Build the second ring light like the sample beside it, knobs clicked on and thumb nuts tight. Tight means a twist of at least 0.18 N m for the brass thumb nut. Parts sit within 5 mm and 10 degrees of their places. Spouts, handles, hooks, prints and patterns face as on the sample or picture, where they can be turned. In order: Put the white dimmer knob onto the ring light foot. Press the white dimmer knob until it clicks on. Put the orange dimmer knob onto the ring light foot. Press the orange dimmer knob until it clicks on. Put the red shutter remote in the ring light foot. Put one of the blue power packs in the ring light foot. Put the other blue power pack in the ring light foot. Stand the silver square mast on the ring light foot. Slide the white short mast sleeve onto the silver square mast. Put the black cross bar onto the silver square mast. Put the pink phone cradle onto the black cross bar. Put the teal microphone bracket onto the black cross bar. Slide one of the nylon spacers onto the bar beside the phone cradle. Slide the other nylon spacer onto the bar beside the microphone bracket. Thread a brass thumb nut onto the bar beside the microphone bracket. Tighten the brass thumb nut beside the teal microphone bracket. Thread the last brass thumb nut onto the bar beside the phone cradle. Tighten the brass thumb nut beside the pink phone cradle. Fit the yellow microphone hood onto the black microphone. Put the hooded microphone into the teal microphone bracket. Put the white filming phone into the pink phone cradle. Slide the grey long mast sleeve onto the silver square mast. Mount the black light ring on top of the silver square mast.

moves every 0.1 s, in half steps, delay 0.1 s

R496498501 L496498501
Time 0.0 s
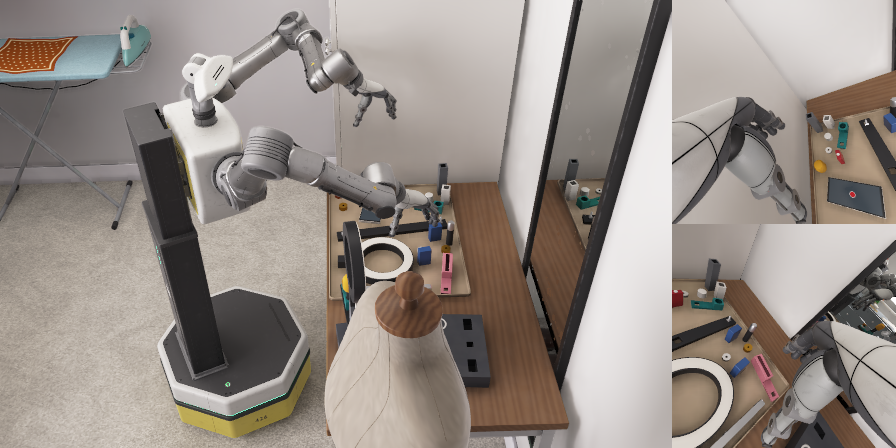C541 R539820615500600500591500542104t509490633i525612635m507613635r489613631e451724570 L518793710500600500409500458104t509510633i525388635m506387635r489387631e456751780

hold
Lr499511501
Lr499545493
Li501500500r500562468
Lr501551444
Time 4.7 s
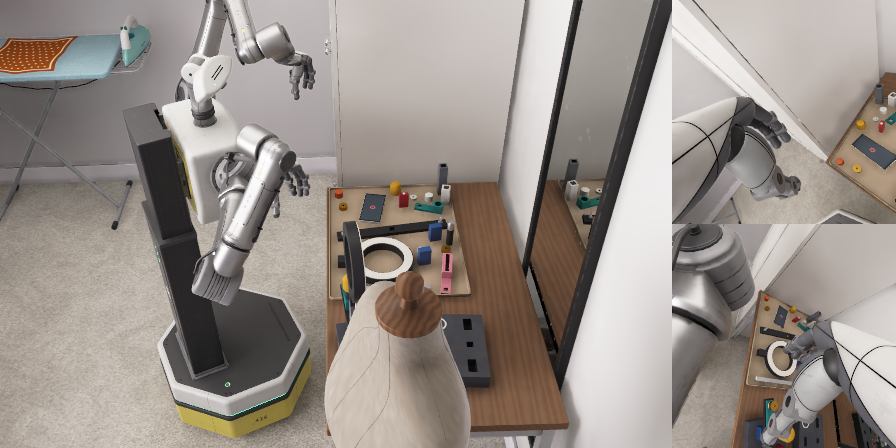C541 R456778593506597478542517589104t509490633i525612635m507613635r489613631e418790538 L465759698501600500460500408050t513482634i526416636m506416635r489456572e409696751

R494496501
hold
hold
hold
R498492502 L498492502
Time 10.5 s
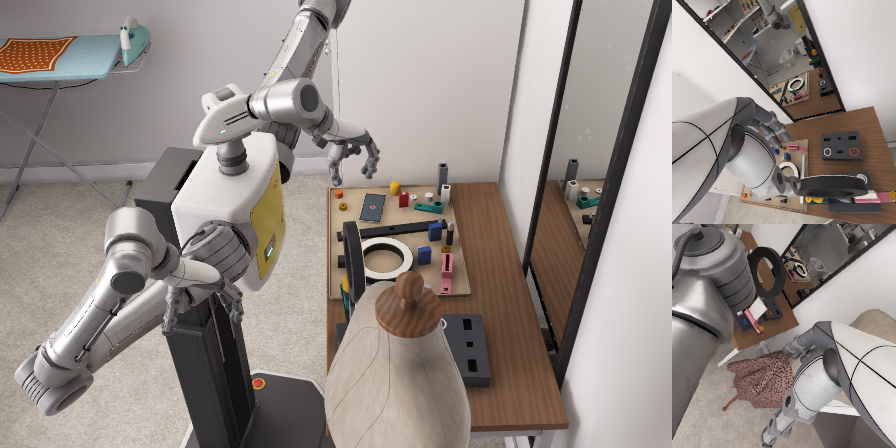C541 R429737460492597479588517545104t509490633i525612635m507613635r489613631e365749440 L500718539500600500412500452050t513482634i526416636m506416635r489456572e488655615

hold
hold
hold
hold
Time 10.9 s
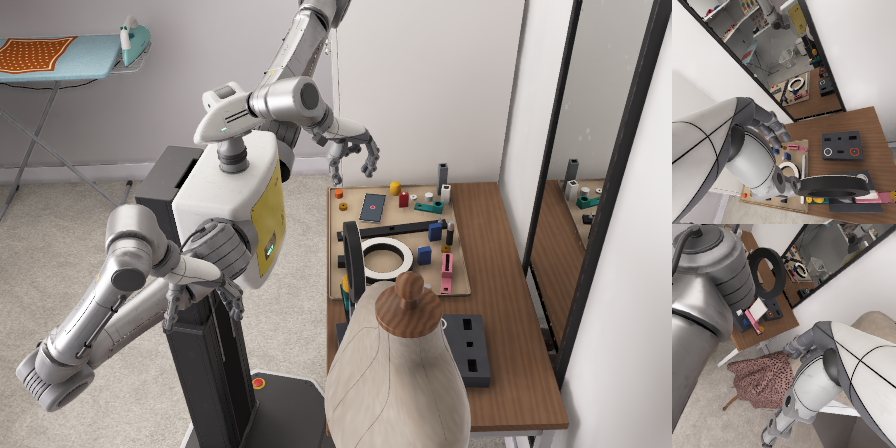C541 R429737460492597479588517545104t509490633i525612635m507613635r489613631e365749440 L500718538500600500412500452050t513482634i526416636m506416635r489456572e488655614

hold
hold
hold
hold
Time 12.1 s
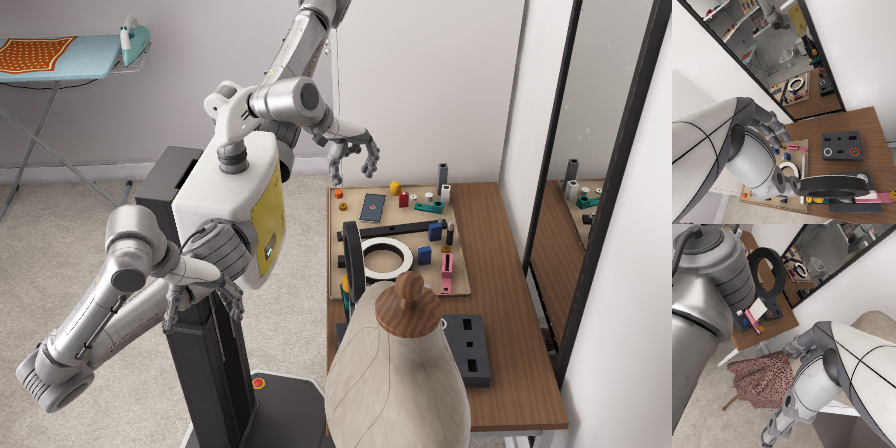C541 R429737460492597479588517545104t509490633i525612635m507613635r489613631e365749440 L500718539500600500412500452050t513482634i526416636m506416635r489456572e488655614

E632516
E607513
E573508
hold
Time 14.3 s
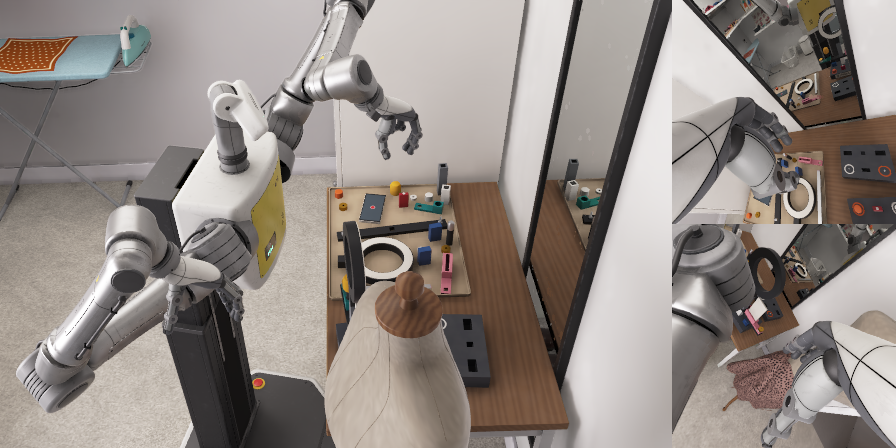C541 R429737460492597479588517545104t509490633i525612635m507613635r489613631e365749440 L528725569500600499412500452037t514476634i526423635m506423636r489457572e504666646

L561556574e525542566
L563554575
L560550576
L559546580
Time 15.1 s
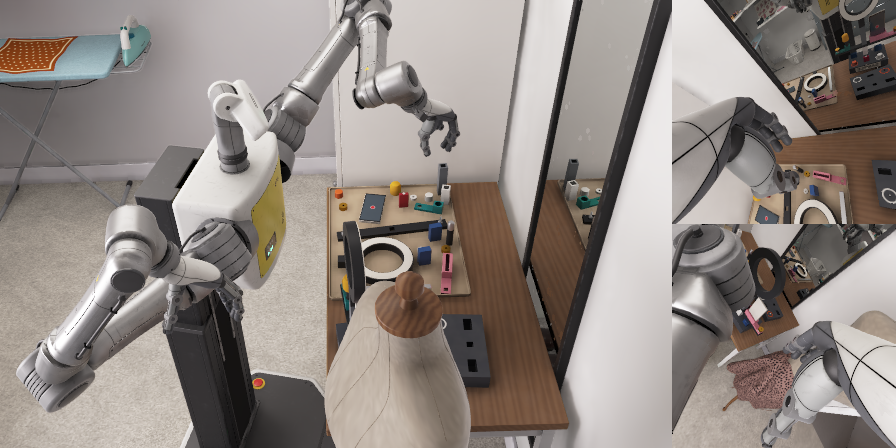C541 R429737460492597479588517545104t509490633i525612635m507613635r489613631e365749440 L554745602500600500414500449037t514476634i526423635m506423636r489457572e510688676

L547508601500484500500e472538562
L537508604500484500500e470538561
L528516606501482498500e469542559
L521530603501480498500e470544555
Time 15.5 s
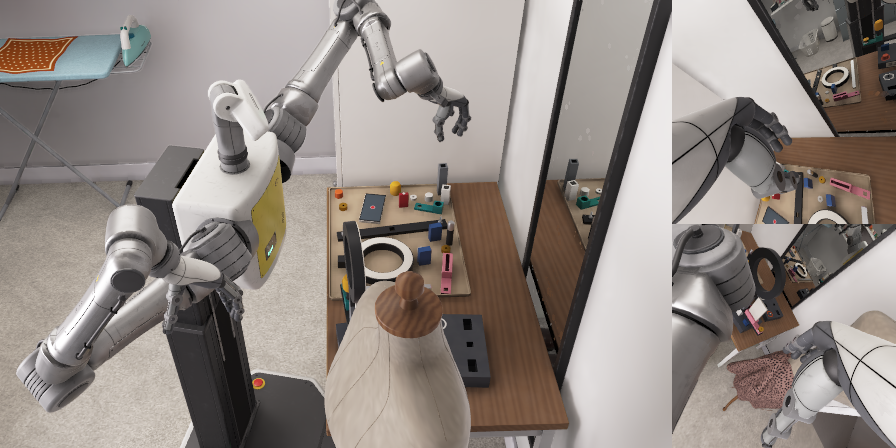C541 R429737460492597479588517545104t509490633i525612635m507613635r489613631e365749440 L563748623500600499421499439037t514476634i526423635m506423636r489457572e504696689

L512546598501480498500e469546551
L508558592501480498500e471544547
L502568585501478498500e473542539
L499576580500478500500
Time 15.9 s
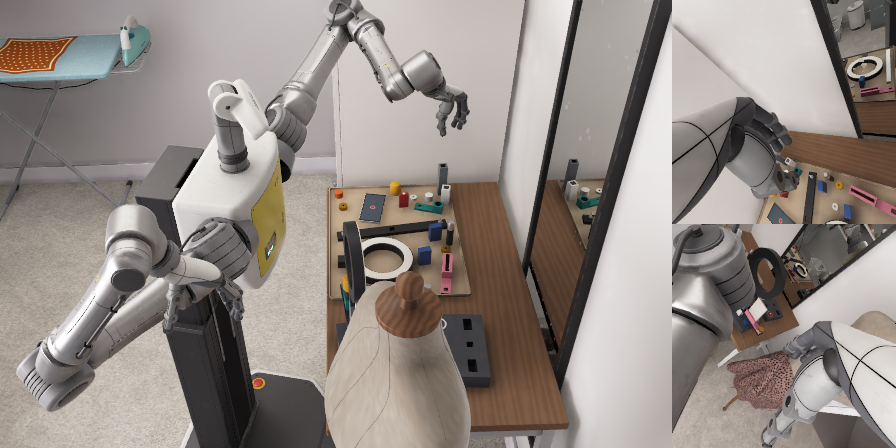C541 R429737461492597479588517545104t509490633i525612635m507613635r489613631e365749440 L565760643500600499431499428037t514476634i526423635m506423636r489457572e497706699

L499580576500478500500
L497580573503478499500
L496582573503478499500
L494584570500478500500
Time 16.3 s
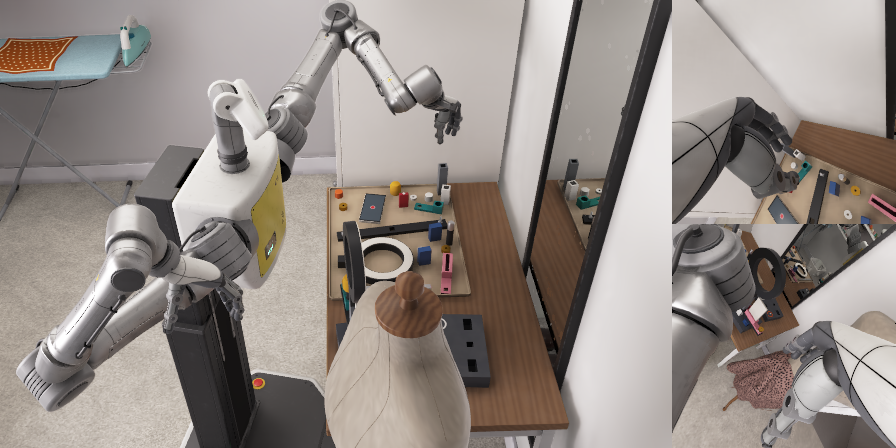C541 R429737461492597479588517545104t509490633i525612635m507613635r489613631e365749440 L565777658500600500443500418037t514476634i526423635m506423636r489457572e493714705

L493586568500478500500
L493586568501476498500
L494586566501478498500
L492588565500478500500
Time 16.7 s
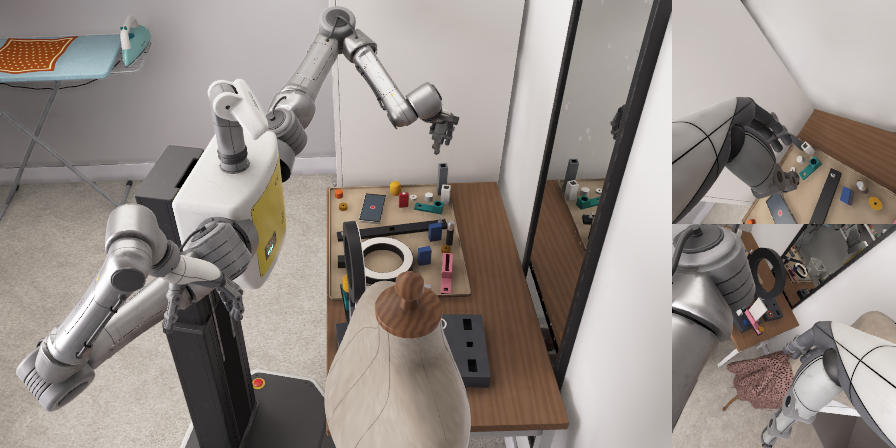C541 R429737461492597479588517545104t509490633i525612635m507613635r489613631e365749440 L564796672500600500457500410037t514476634i526423635m506423636r489457572e491719708

L492588565500478500500
L493588563501478498500
L493588563501478498500
L491588562501480498500
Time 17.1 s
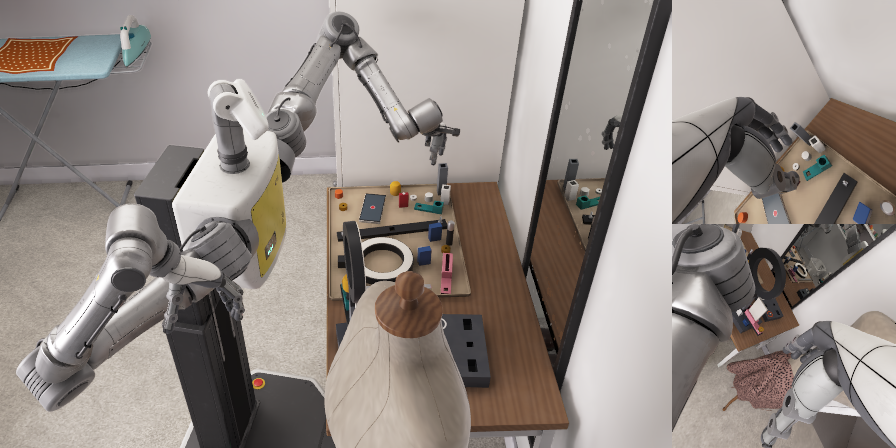C541 R429737461492597479588517545104t509490633i525612635m507613635r489613631e365749440 L563815686500600500473500404037t514476634i526423635m506423636r489457572e492723709

L491588561501480498500
L491588561500480500500
L493588561500482500500
L493590561501484498500e522540499
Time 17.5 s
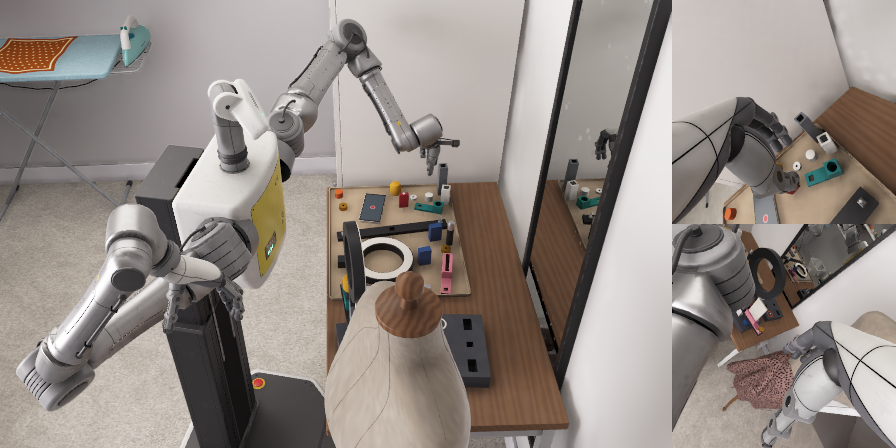C541 R429737461492597479588517545104t509490633i525612635m507613635r489613631e365749440 L562834699500600500486500401037t514476634i526423635m506423636r489457572e498728708

L492590559501484498500e524546498
L491588556501484498500
L494582547501488498500
L495572538500490500500
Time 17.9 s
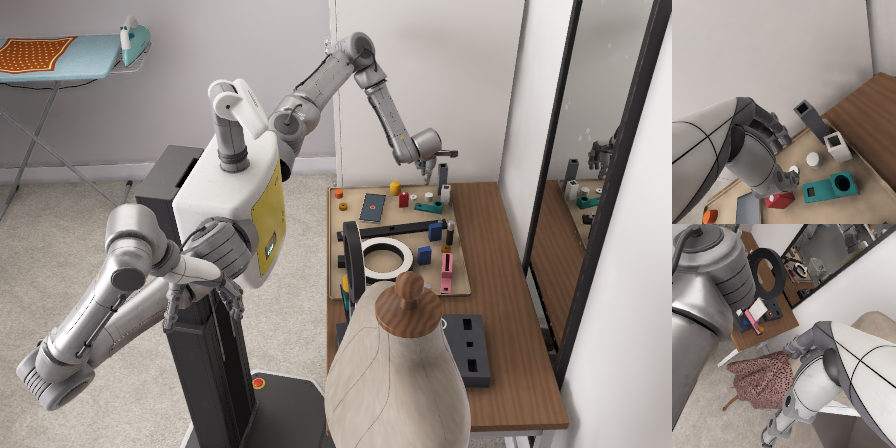C541 R429736461492597479588517545104t509490633i525612635m507613635r489613631e365749440 L561853711500600500497500400037t514476634i526423635m506423636r489457572e503738706

L496550524500492500500
L498528512
L499512504
L497502501
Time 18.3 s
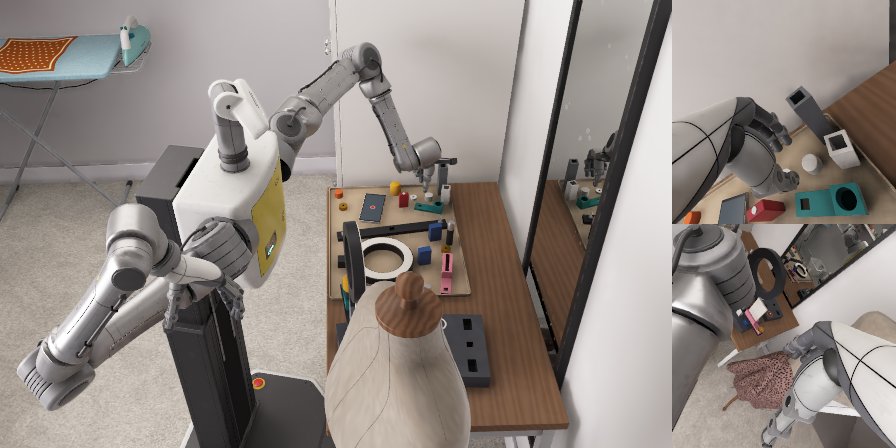C541 R429736461492597479588517545104t509490633i525612635m507613635r489613631e365749440 L560861715500600499501499400037t514476634i526423635m506423636r489457572e506743705

hold
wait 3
L499498497
L499498496
hold
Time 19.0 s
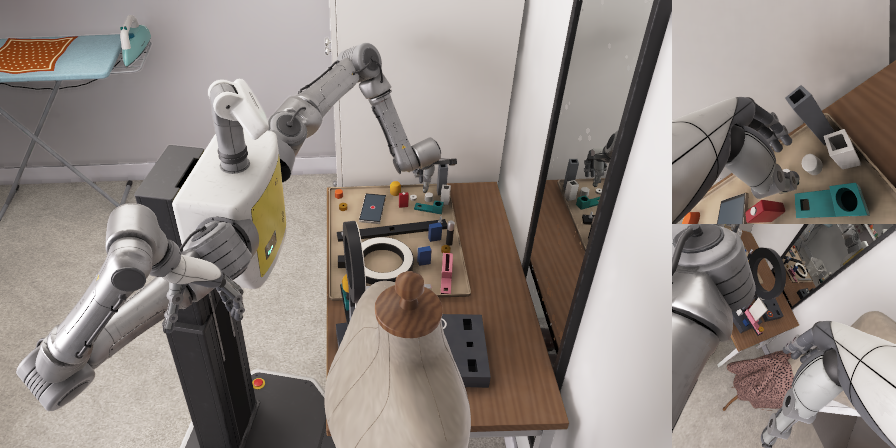C541 R429736461492597479588517545104t509490633i525612635m507613635r489613631e365749440 L560861714500600500501500400037t514476634i526423635m506423636r489457572e506743705

hold
hold
L503504499
L507514498
L513526498
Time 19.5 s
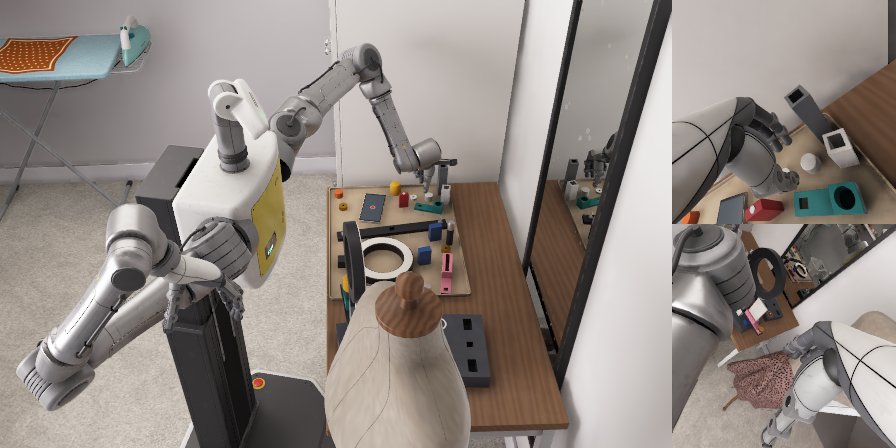C541 R429736461492597479588517545104t509490633i525612635m507613635r489613631e365749440 L561862714500600500501500400037t514476634i526423635m506423636r489457572e508744704

L517534500e519534490
L511536500e516536491
L504532501
L500526500501500498500
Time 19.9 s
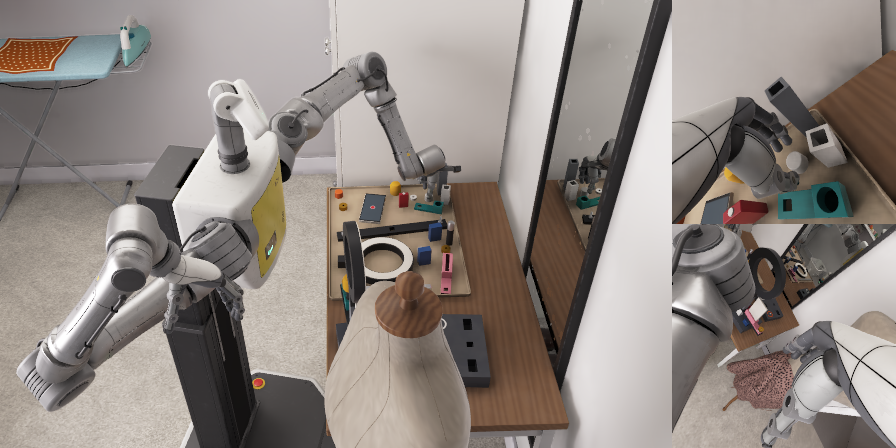C541 R429736461492597479588517545104t509490633i525612635m507613635r489613631e365749440 L564870714500600500501500400037t514476634i526423635m506423636r489457572e511750702

L498520499
L498510499
hold
hold
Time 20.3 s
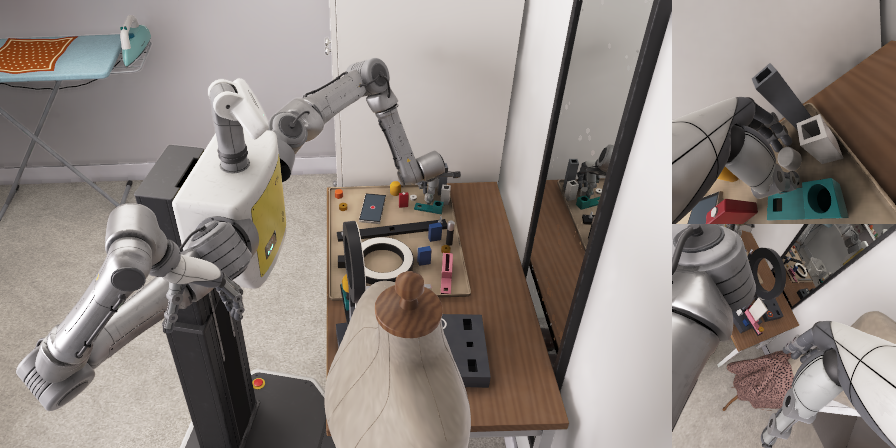C541 R429736461492597479588517545104t509490633i525612635m507613635r489613631e365749440 L564873714500600500501500400037t514476634i526423635m506423636r489457572e512753702

hold
Lt500497500i500503500m500504499
Lt501496500i500505500m500506499
hold
Lt500497500i500505500m500504500
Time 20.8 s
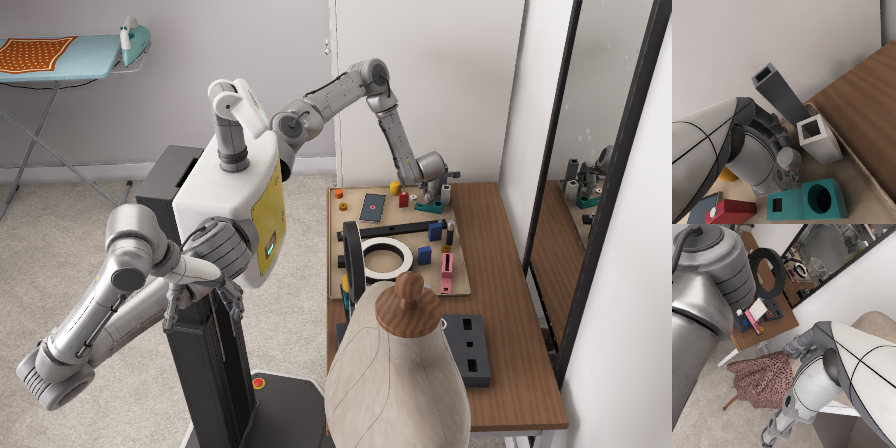C541 R429736461492597479588517545104t509490633i525612635m507613635r489613631e365749440 L564873714500600500501500400029t515473634i526427635m506428635r489457572e512753702

Lt500497500i500505500m500504500
Li500505500m500504500
Lt500497500i500505500m501504500
Lt500501500i500499500m501504500
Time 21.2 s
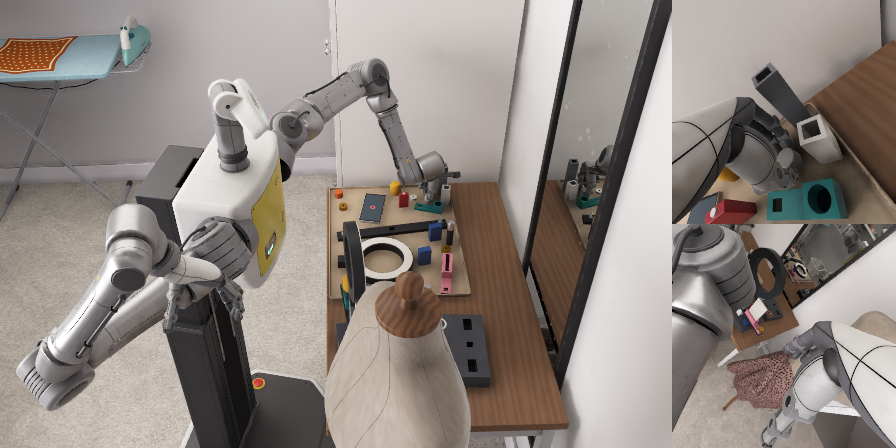C541 R429736461492597479588517545104t509490633i525612635m507613635r489613631e365749440 L564873714500600500501500400023t515472634i526432636m507432635r489457572e512753702

L498498499t500496499i499502499m500501499r500500499
Lt501488497i499505498m499503498r500500497
Lt501485497i499507498m499504498
Lt501487497r500500497
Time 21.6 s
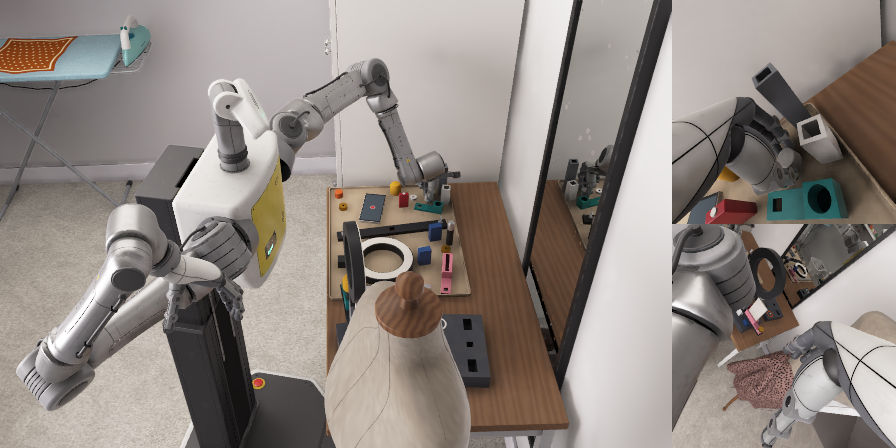C541 R429736461492597479588517545104t509490633i525612635m507613635r489613631e365749440 L564873714500600500501500400021t515470634i526432635m506433635r489456569e512753702

L498492499t501488497i499507498m500506498r500500497
L498482499t501488497i499508498r500500497
L496466494t501487497r500500497
L493452485t501487497r500499497
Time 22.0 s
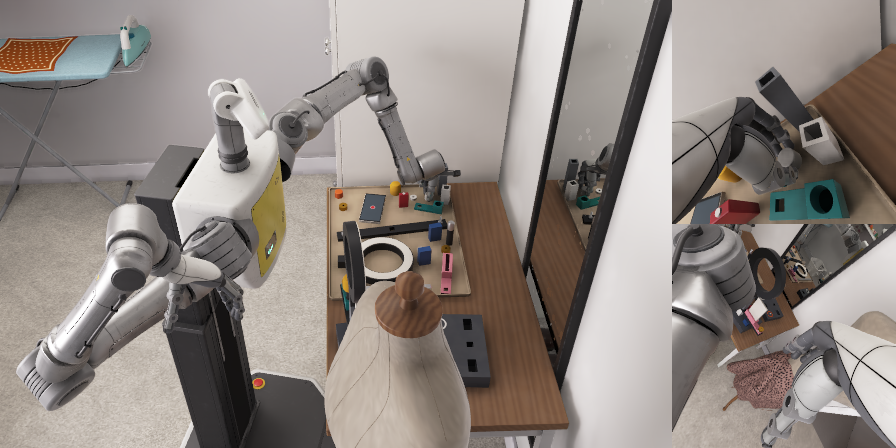C541 R429736461492597479588517545104t509490633i525612635m507613635r489613631e365749440 L564870713500600500501500400021t515470634i526432635m507433635r489456565e510750703

L484440467500504500500t501486497r500499497
L473436444500510500500t501484495i499509497m500507497r500499497
L465436426500518500500t501482495m500508497
L460438416500526500500t501482495r500499498
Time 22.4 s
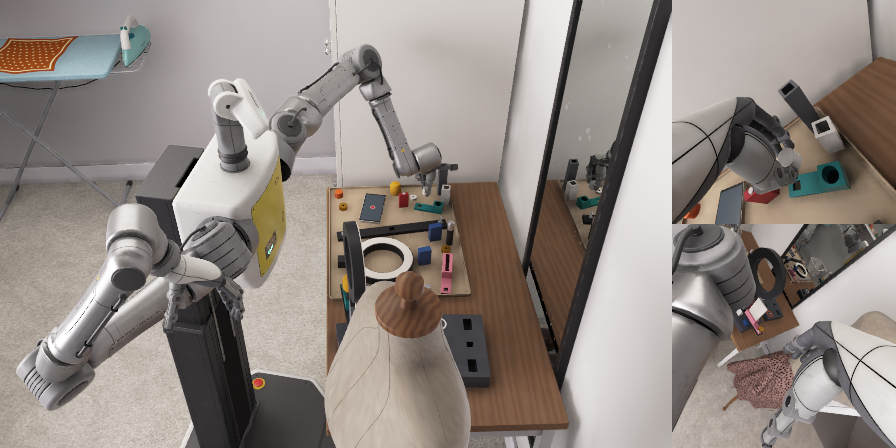C541 R429736461492597479588517545104t509490633i525612635m507613635r489613631e365749440 L559857703501600500494500400020t515470634i526433635m507433635r489455562e505742706

L461444408499532502500t501483495i498509497e481470506
L462454404499534502500t501483495r500498499
L466464399499536502500t501483495
L469472396499538502500t501483495
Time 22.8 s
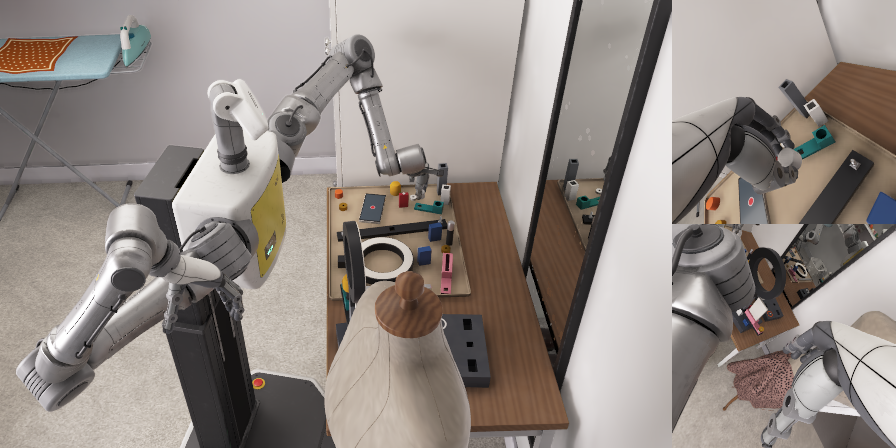C541 R429737461492597479588517545104t509490633i525612635m507613635r489613631e365749440 L552847683501600501470501405020t515470634i526432635m507433635r489453560e501738707

L474482393499538502500t502483495
L478490395498540499500t502483495e532516482
L480498395498540499500t502483495e543518475
L483504398499540502500t502483495
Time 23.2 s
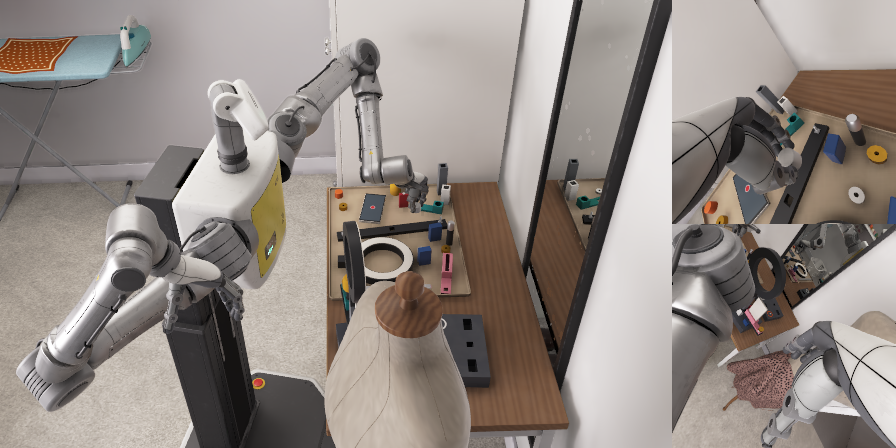C541 R429737461492597479588517545104t509490633i525612635m507613635r489613631e365749440 L547845661501600501445501417020t515470634i526432635m507433635r489453560e508741704

L487508400499540502500t502483495
L490512403498538499500t502483495
L492514404498538499500t502483495
L492516404497540501500t502483495e557536454
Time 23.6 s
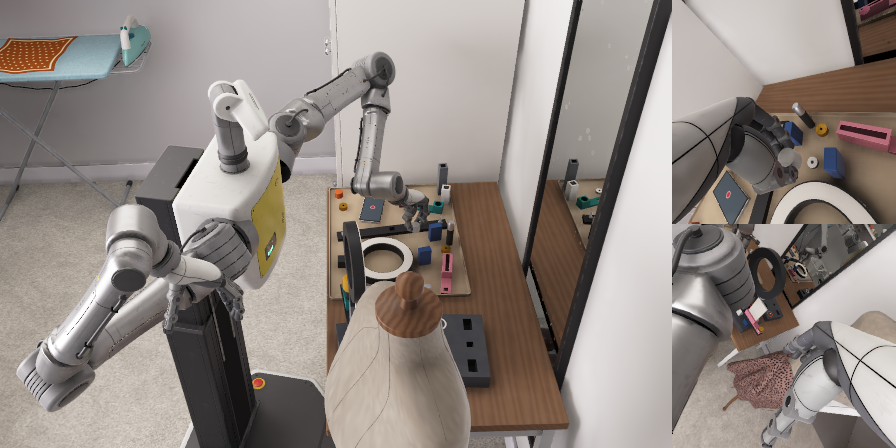C541 R429737461492597479588517545104t509490633i525612635m507613635r489613631e365749440 L545847640501600501423501436020t515470634i526432635m507433635r489453560e518749696

L494516402499540502500t502483495e555532447
L496514403500540500500t502483495e552534444
L499512402498538499500t502483495e549534441
L501512401498538499500t502483495e549528434
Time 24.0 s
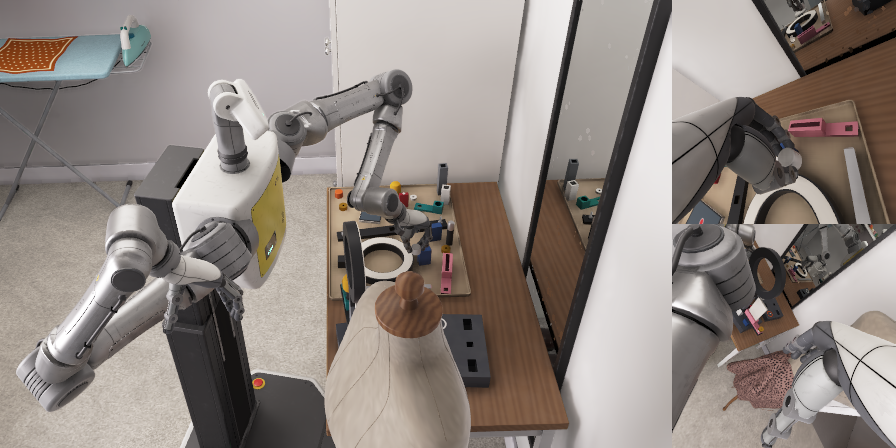C541 R429737460492597479588517545104t509490633i525612635m507613635r489613631e365749440 L545851620500600501408500460020t515470634i526432635m507433635r489453560e530756684

L505510396498540499500t502483495e548522430
L508506393498540499500t502483495e544518429
L512504394498538499500t502483495e542508428
L517498393497536501500t502483495
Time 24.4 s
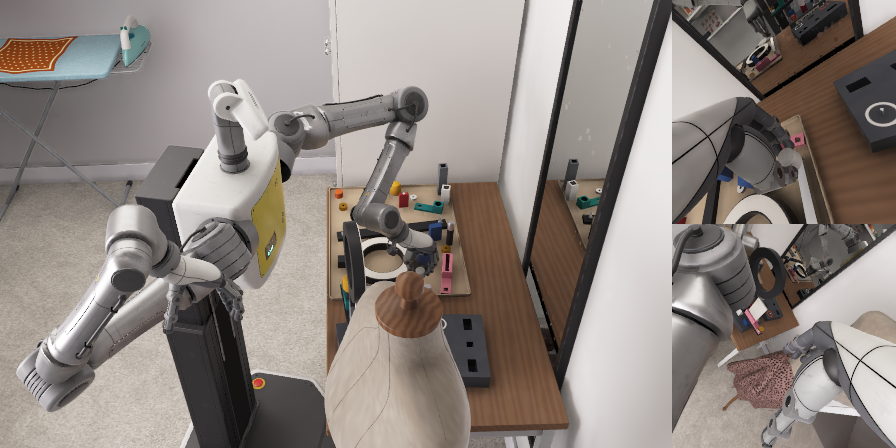C541 R429737460492597479588517545104t509490633i525612635m507613635r489613631e365749440 L547853597500600501401500488020t515470634i526432635m507433635r489453560e540760669

L523496394499536502500t502483495
L528496396500534500500t502483495e532494422
L530500403498528499500t502483495e527492429
L526508416498524499500t502483495e519502439
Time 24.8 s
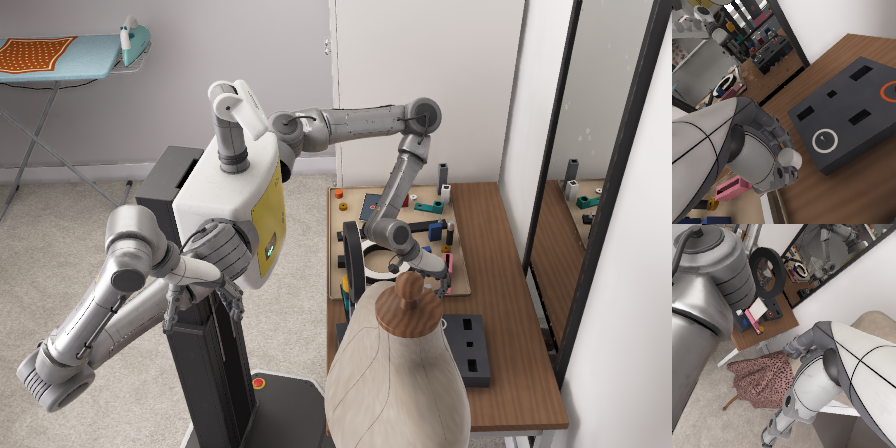C541 R429737460492597479588517545104t509490633i525612635m507613635r489613631e365749440 L553853575500600501401500512020t515470634i526432635m507433635r489453560e547759653

L518518438498518499500t502483495e512512455
L509522467498512499500t502483495e505516474
L504516489e501510490
hold
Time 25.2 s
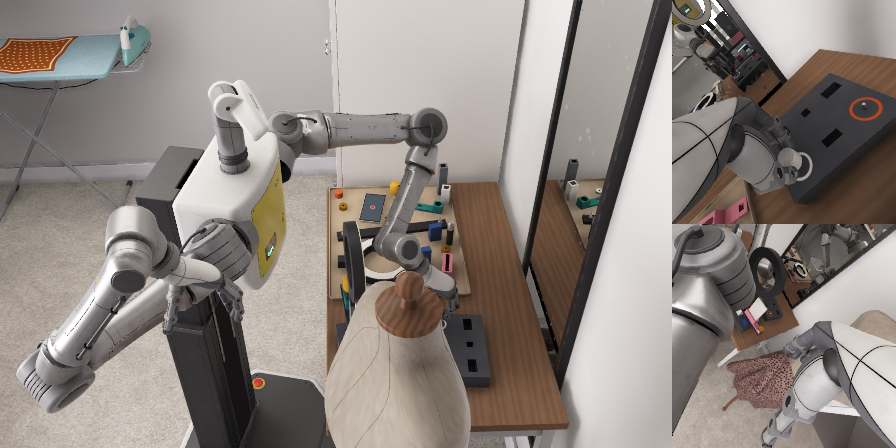C541 R429737460492597479588517545104t509490633i525612635m507613635r489613631e365749440 L555857565500600501402500522020t515470634i526432635m507433635r489453560e548761646

L499500502498500499500
hold
hold
hold
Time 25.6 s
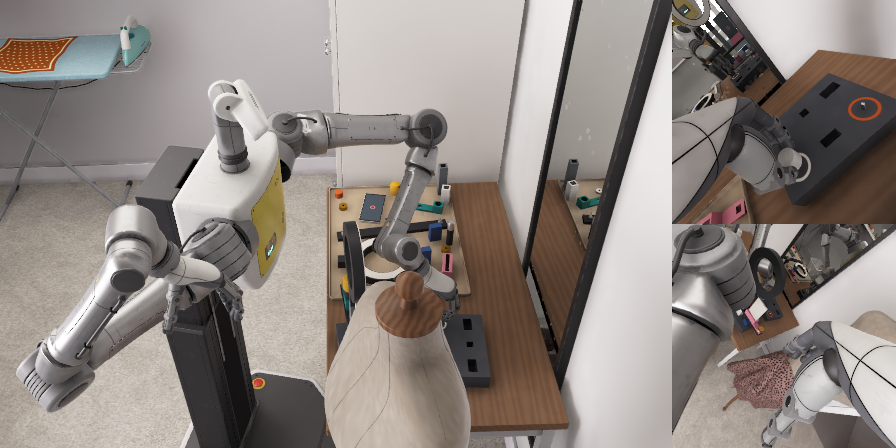C541 R429737460492597479588517545104t509490633i525612635m507613635r489613631e365749440 L555857565500600500402500522020t515470634i526432635m507433635r489453560e548762646

hold
L498500506
hold
hold
L499498504
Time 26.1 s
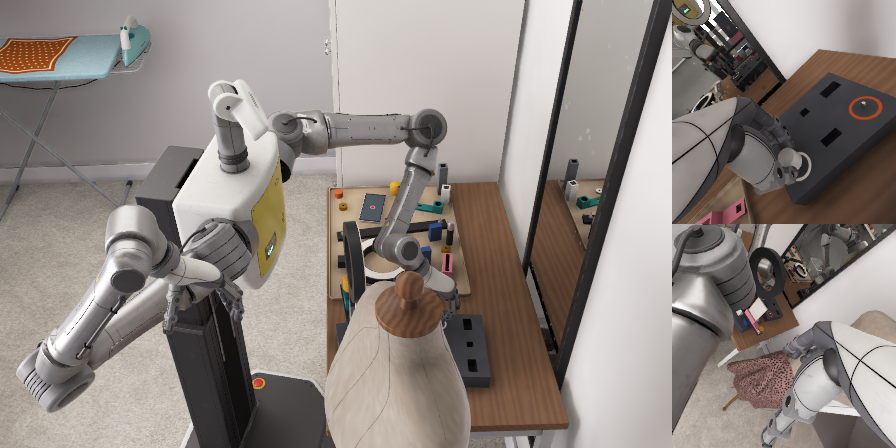C541 R429737460492597479588517545104t509490633i525612635m507613635r489613631e365749440 L555857566500600500402500522020t515470634i526432635m507433635r489453560e548762646

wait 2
L501500503
L501502503
L501506504499500502500
L501506504
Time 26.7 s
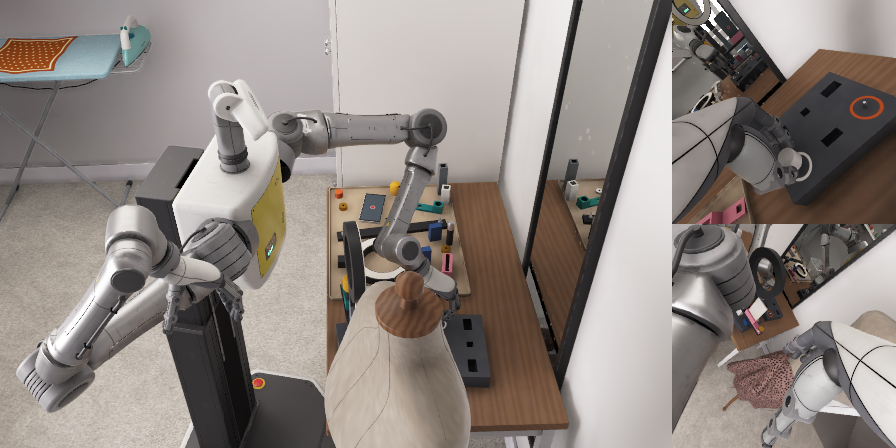C541 R429737460492597479588517545104t509490633i525612635m507613635r489613631e365749440 L556857566500600500402500522020t515470634i526432635m507433635r489453560e548762646

L502508505
L502508505
L501510503
L499510502
